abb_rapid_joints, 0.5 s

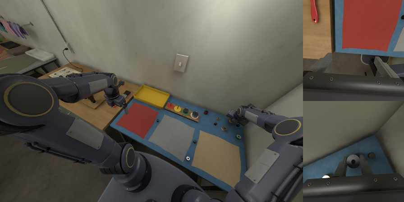R joints 4 54 -9 72 -33 30 34, 670 -320 869, 40 -15 -91, -34 -94 0, 31. L joints 25 -7 -4 117 -21 61 -20, 283 395 1027, 0 0 -100, 0 -100 0, 110. Torso joints 530. Base. Camera 42 36 1541, 58 31 -76, 47 -88 0
T_ROB_R: MoveAbsJ [4.1,53.6,-8.9,72.0,-33.3,29.8,33.6], vmax, fine, tool0;
T_ROB_R: g_MoveTo 31.0;
T_ROB_L: MoveAbsJ [24.6,-6.7,-4.4,117.3,-20.6,61.0,-20.3], vmax, fine, tool0;
T_ROB_L: g_MoveTo 110.0;
Set_torso [529.9];
Set_base [0.0,0.0,0.0];

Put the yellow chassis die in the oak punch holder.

T_ROB_R: MoveAbsJ [-0.8,46.4,-8.3,77.7,-33.4,33.2,33.3], vmax, fine, tool0;
T_ROB_R: g_MoveTo 0.0;
Set_base [0.1,0.1,0.0];
